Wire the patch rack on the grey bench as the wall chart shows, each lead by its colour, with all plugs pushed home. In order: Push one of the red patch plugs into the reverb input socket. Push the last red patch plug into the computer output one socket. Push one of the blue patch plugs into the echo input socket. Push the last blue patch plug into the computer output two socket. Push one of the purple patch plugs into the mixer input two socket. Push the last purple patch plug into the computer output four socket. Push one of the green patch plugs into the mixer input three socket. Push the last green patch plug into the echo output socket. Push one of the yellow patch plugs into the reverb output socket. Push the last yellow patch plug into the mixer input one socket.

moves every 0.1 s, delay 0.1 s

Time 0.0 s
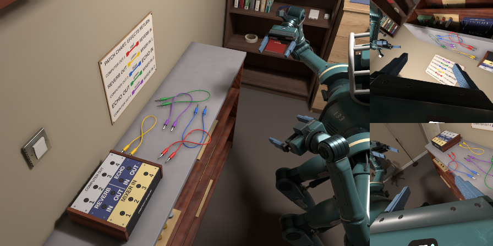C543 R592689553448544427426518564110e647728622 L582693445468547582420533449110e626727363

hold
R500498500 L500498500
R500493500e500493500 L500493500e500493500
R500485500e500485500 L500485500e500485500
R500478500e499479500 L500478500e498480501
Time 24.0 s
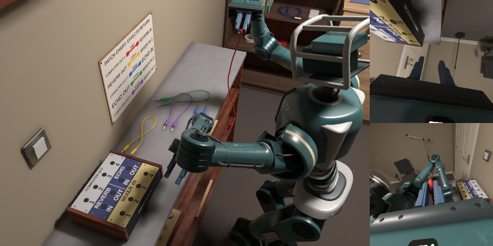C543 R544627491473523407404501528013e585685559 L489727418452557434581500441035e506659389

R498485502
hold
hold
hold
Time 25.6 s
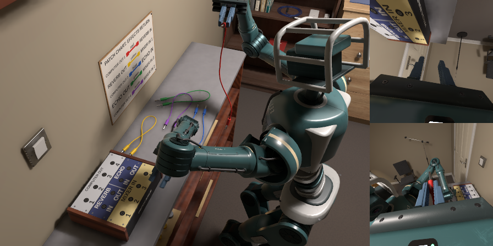C543 R528622487473522406404500528013e572679554 L474727414452557434581500441035e493659386

B524530500
B521526500
B516520501
B510513501
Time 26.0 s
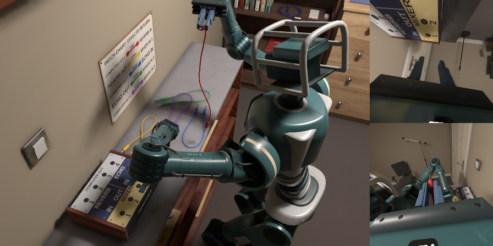C543 R512622483473522406404500528013e555679550 L458727410452558434581500441035e477659382

R502499501
L502499500
hold
hold
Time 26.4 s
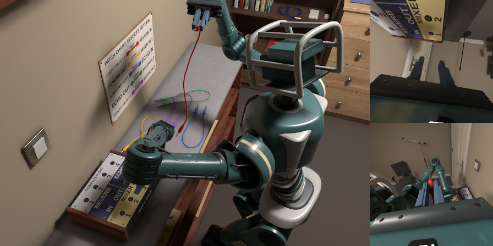C543 R510622483473522406404500527013e551679548 L456727409452557434581500441035e473659380

hold
hold
hold
hold
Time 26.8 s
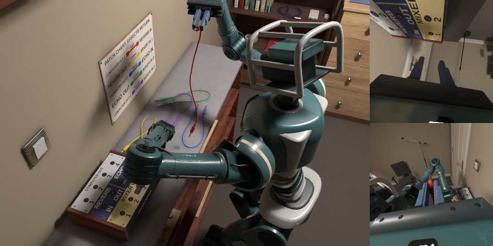C543 R510622483473522406404500527013e551679549 L456727409452557434581500441035e473659381

hold
hold
hold
hold
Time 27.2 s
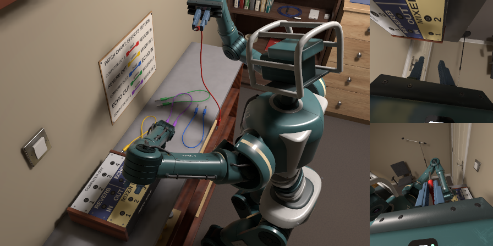C543 R510622483473522406404500527013e551679549 L456727409452557434581500441035e473659381

hold
hold
hold
hold
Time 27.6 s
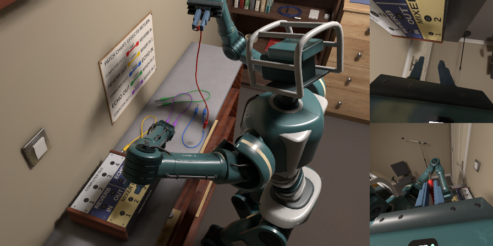C543 R510622483473522406404500527013e551679549 L456727409452557434581500441035e473659381

hold
hold
hold
hold
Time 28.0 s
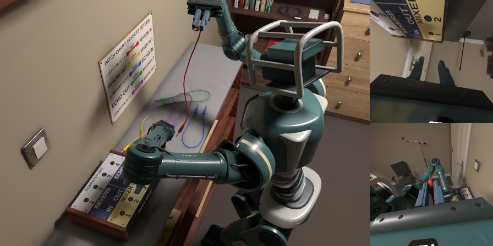C543 R510622483473522406404500527013e551679549 L456727409452557434581500441035e473659381

hold
hold
hold
hold
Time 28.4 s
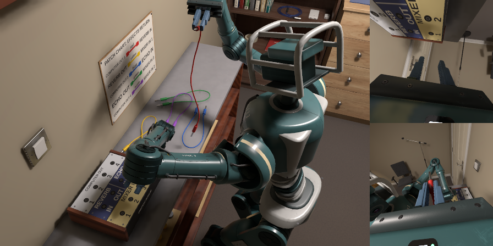C543 R510622483473522406404500527013e551679549 L456727409452557434581500441035e473659381

hold
hold
hold
hold
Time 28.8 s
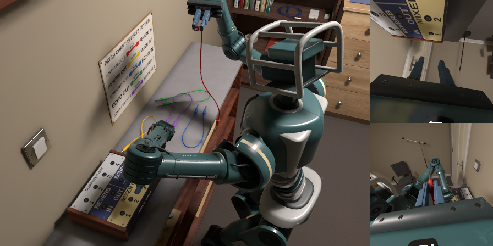C543 R510622483473522406404500527013e551679549 L456727409452557434581500441035e473659381

hold
hold
hold
hold
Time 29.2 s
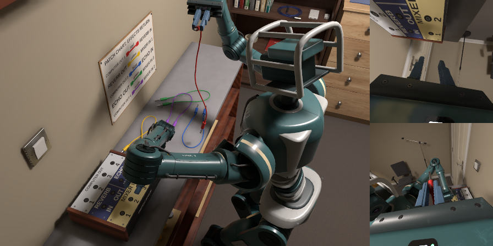C543 R510622483473522406404500527013e551679549 L456727409452557434581500441035e473659381

hold
hold
hold
hold
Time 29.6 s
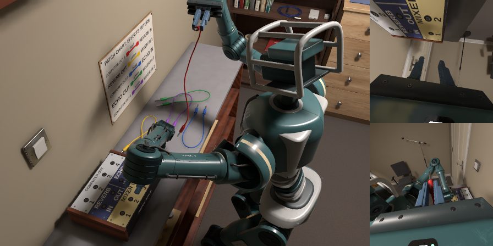C543 R510622483473522406404500527013e551679549 L456727409452557434581500441035e473659381

hold
hold
hold
hold
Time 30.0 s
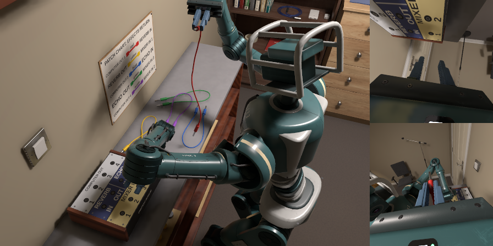C543 R510622483473522406404500527013e551679549 L456727409452557434581500441035e473659381

hold
hold
hold
hold
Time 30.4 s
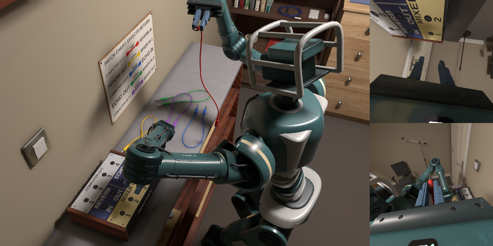C543 R510622483473522406404500527013e551679549 L456727409452557434581500441035e473659381

hold
hold
hold
R484500494500501500500
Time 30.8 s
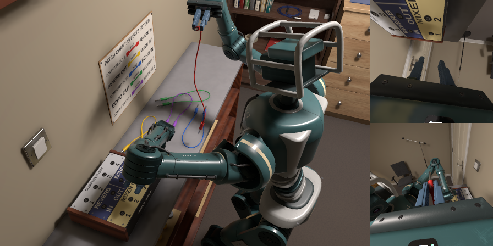C543 R510622483473522406404500527013e551679549 L456727409452557434581500441035e473659381

R467501487500502500500
R453502481500503500500
R445501479500505500500
R441501478500506500500
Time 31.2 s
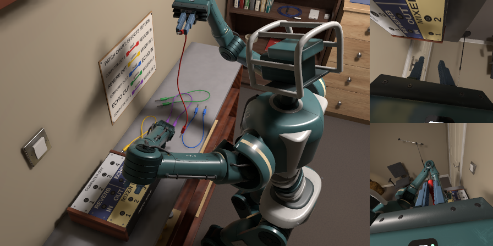C543 R495623477471523407405501530013e547676543 L456727409452557434581500441035e473659381

R438502477500507501500
R437504477500508501500
R439507479500508500500
R452521489500508500500
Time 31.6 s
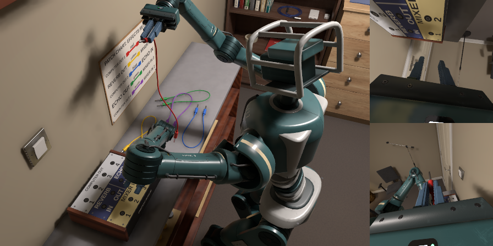C543 R466625466462523411408501540013e539665523 L456727409452557434581500441035e473659381

R467537500500508501500
R488544517500507501500
R507545528500506500500e509551543
R519546534500506500500
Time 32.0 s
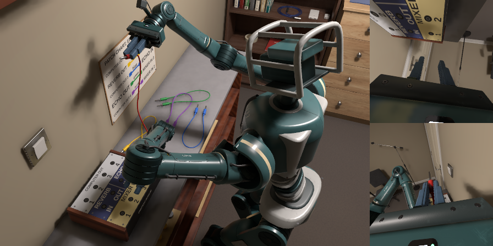C543 R458639470453523415413500548013e537675525 L456727409452557434581500441035e473659381

R524548536500505499500
R525549536501503499500
R526551535503502498500
R527553531504501497500
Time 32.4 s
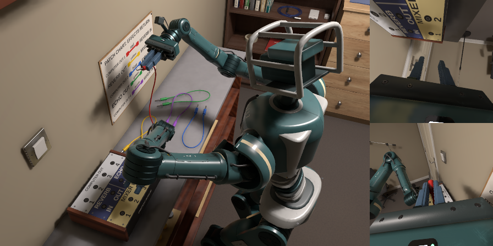C543 R468660485446523419417500555013e547698544 L456727409452557434581500441035e473659380

R528555527505500496500
R529557522506500496500
R530559518507499495500
R529560513508499495500
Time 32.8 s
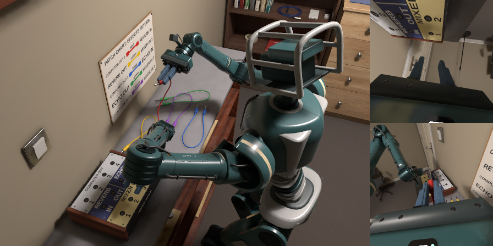C543 R480685496447532422417500556013e562715554 L456727409452557434581500441035e473659380

R529561509508499495500
R528562502508500494500
R526562494508500494500
R523561484508499495500
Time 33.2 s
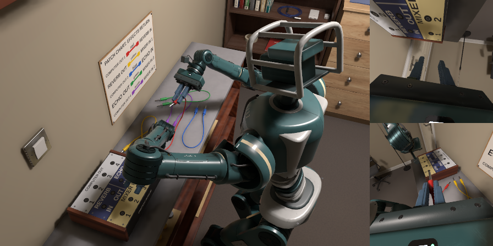C543 R492711498450545426417500556013e577727558 L456727409452557434581500441035e473659380

R522559476507499496500
R519555470505500496500
R516551466504500497500
R514544467503500498500
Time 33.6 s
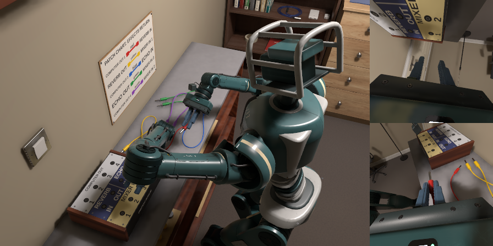C543 R501736487453555431417500556013e587736556 L456727409452557434581500441035e473659380

R512537472
R509529478
R507523482e505509492
R505515488
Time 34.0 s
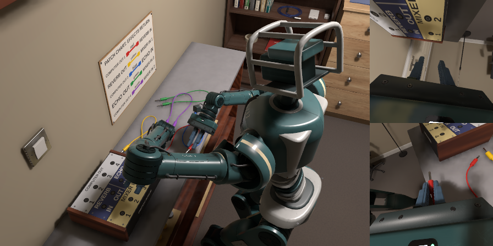C543 R505752475454556432417500556013e592745550 L456727409452557434581500441035e473659380

hold
R501501499
hold
hold
hold
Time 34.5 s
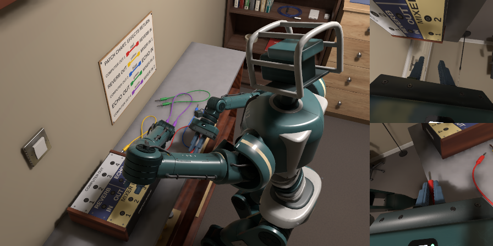C543 R506754473454556432417500556013e592746549 L456727409452557434581500441035e473659380

hold
hold
hold
R503500511 L500503516500504500500
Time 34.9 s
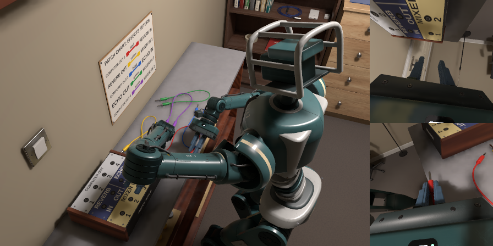C543 R506754473454556432417500556013e592746550 L456727409452557434581500441035e473659380

R507500521 L500506532500508500500
R509500523 L501508546500513500500
R508500518 L500509553500518500500
R504500510 L500510557500522500500
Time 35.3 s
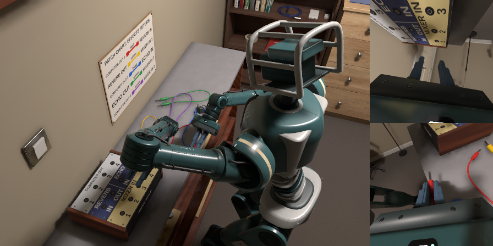C543 R509754480454556432417500556013e598744553 L456729421445557439574500433035e471657393

R501500504 L500511560500525500500e499498546
L500511560500526500500e502499542
L501511561500527500500e503501538
L501513561500527500500e504504535
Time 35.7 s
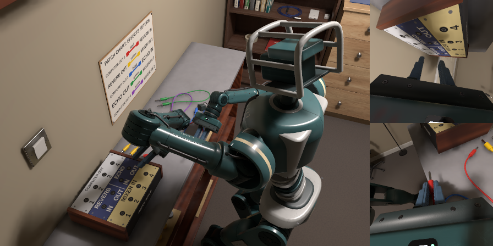C543 R510754483454556432417500556013e600743554 L456734445427557461547500412035e470657413

L501515560501527500500
L501520557501525500500
L501525550500522500500e496525521
L501530534500518500500e491533510
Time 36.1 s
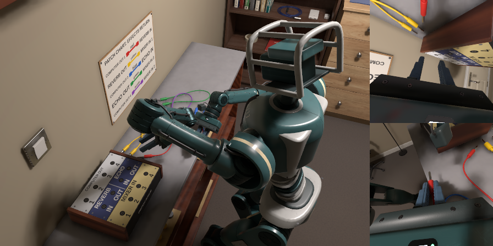C543 R510754483454556432417500556013e600743554 L457740471418557491511500401035e472661427

L500532517500513500500e489536501
L500529506500508500500e489534495
L499524501501504500500e492530495
L499514499501502500500e495518495
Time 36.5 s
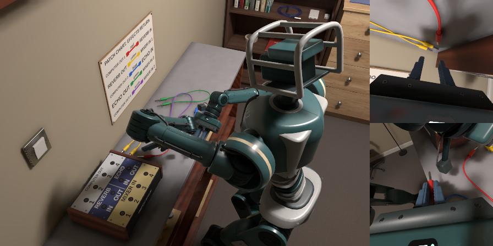C543 R510754483454556432417500556013e600743554 L458753480418558507491499400035e468675430

hold
L500500500
hold
hold
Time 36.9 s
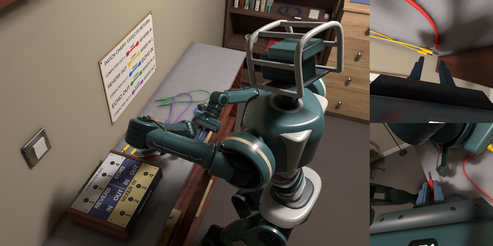C543 R510754483454556432417500556013e600743554 L458757480419557509489500401035e466680428

hold
R501500500
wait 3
L501501500
L503503499
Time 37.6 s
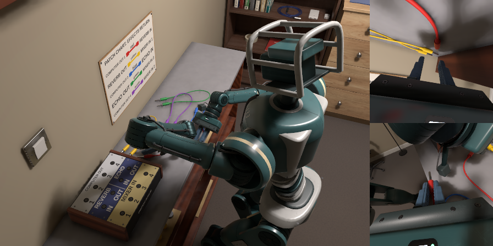C543 R510754483454556432417500556013e600743554 L458757480419557509489500401035e466680428

L504504498
L503504498
L503504498
L502505499
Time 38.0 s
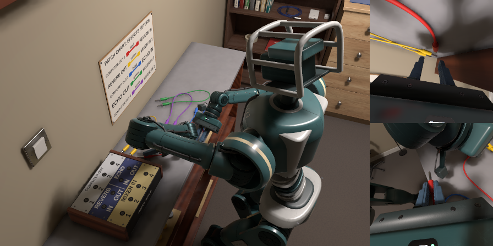C543 R510754483454556432417500556013e600743554 L459759480419558509489500401035e466681429

L502505499
L501505499
L501506499499500500500
L501506500
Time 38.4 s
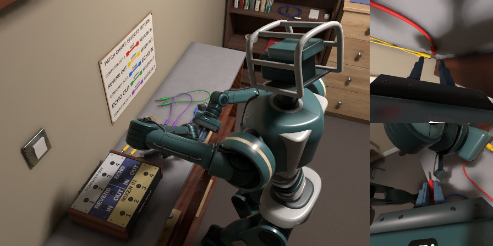C543 R510754483454556432417500556013e600743554 L460761479419557509489500401035e466682430

L500506500
L500505500
R500500499 L500506500
L500506500
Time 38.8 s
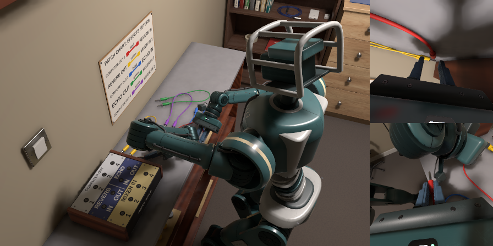C543 R510754483454556432417500556013e600743554 L460763479419557508489499401035e467685431

L500506500
L500505500e500507500
L500505500e498510496
L500505500e498513495
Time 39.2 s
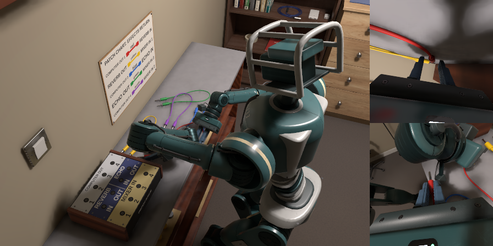C543 R510754483454556432417500556013e600743554 L460766479419557508489499401035e467686431

L500506500
L500506500
L500500500
hold
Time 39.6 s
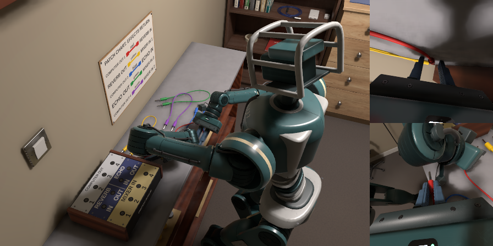C543 R510754483454556432417500556013e600743554 L460767479418557508489500401035e466690430

hold
hold
hold
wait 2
L500501500500500500465
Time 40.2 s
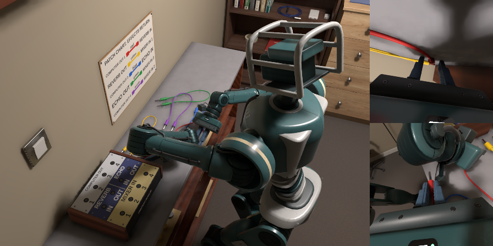C543 R510754483454556432417500556013e600743554 L460767479419557508489500401035e466690429

hold
hold
hold
hold
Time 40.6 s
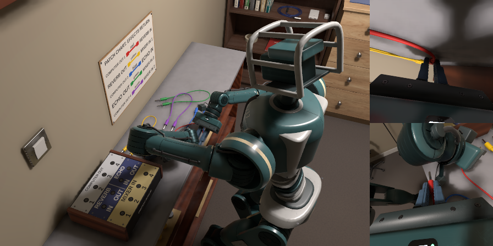C543 R510754483454556432417500556013e600743554 L460767479419557509489500401013e466690430

hold
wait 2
L500489500506497498500
L500477501513494496500
L500471503520490493500
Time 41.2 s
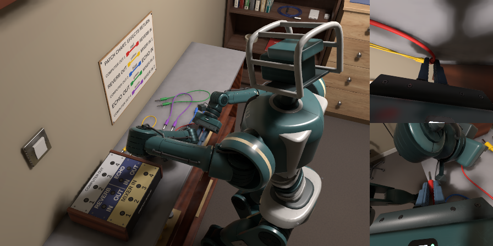C543 R510754483454556432417500556013e600743554 L460764479419558510492506400013e466689428

L499471505525486491500
L499471505529483489500
R501497501 L499471505530482488500e495496469
R504485503504498503500 L498471504531481486500e497496469
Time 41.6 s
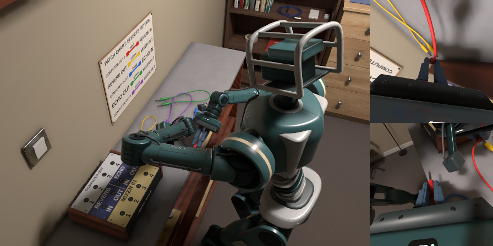C543 R510753483454556432417500556013e600743554 L460750481427566517521546414013e463686414

R508472507508496507500 L497471504530480485500
R514466512514493511500 L495472503529479484500
R519466516519490515500 L495473503528479484500
R520467520524486518500 L495472503527478483500
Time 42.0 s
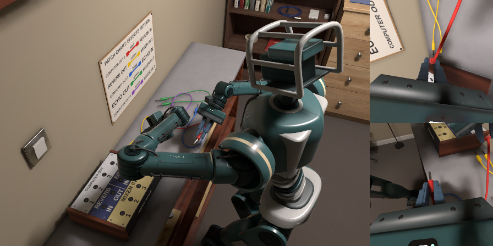C543 R515742487451561437414481548013e600737558 L458739483435572525553566446013e462685404

R517469523527484519500 L495473503526478482500
R510473527529482518500 L493474503525477481500e502498483
R503477530530482517500 L492474504525476481500e502497486
R496480530530481515500 L493474505523476480500
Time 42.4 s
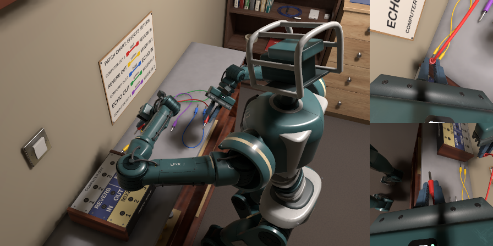C543 R521729497447570452417445511013e602725566 L456727484446577533581559495013e463686396

R492483529530480514500 L493475506522476479500
R489486529530480512500 L493477508521476479500
R488488528531480511500 L494479511519477479500
R486489526531479509500 L496481513516480481500
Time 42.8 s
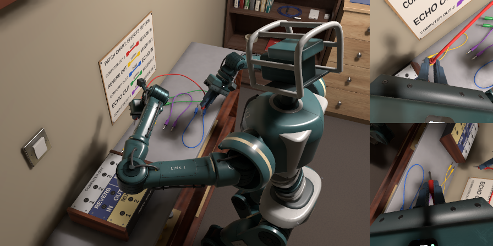C543 R517722510444577470434436461013e600715570 L453717487457581541587526541013e463686393

R485490526531478507500 L498483515513483484500
R485491526532478506500 L500485516508488490500e499493514
R485492527532478505500 L502487517504494495500
R485492529530479502500 L502491511
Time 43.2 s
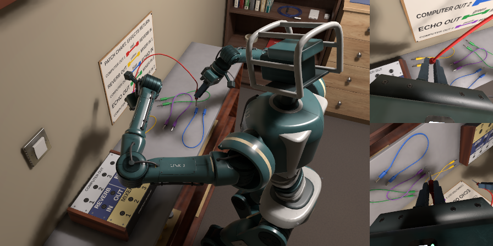C543 R511718521443581489459460418013e595707571 L452710494464582545579501562013e462685397

R484493530528480500500
R484495531523483500500
R486496532517488500500 L500500500
R489497530509494500500
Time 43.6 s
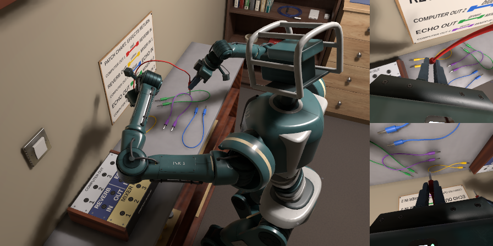C543 R505716534444582504485495401013e591702572 L453708495464582545578500562013e462683400

R491498525504498500500
R495498514
hold
hold
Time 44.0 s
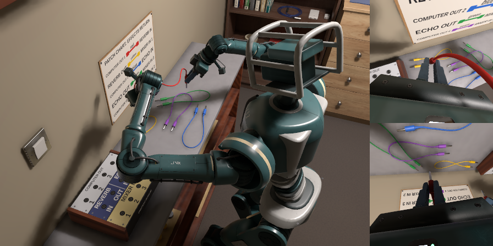C543 R502715543444582507488500401013e593701572 L453708496464582545578500562013e462683400

R500500500
hold
hold
hold
B500501502
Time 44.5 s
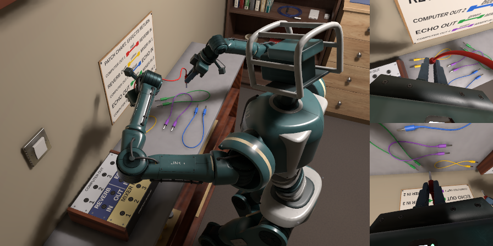C543 R502715543443582507488500401013e593701572 L453708496464582545579500562013e462683400

B500503511
B500506525
B500510540
B500513552
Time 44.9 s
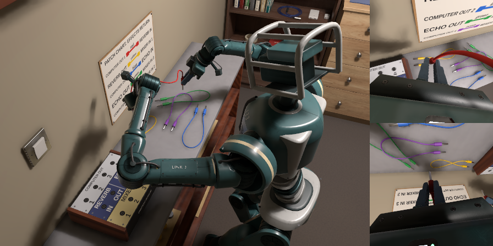C543 R494715535443582503495500400013e583701571 L448708485461582542574500567013e464683390

B499516562
B499518570
B499518573
B499518573
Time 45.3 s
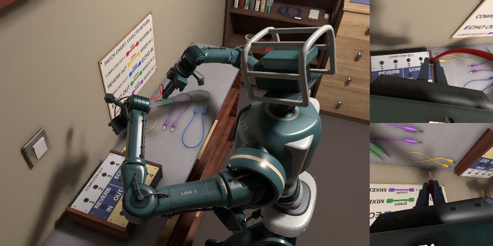C543 R476715513444582493512500401013e561701564 L439708455454582535561500579013e470683368

B499517570
B499516564
B499514555
B500511544
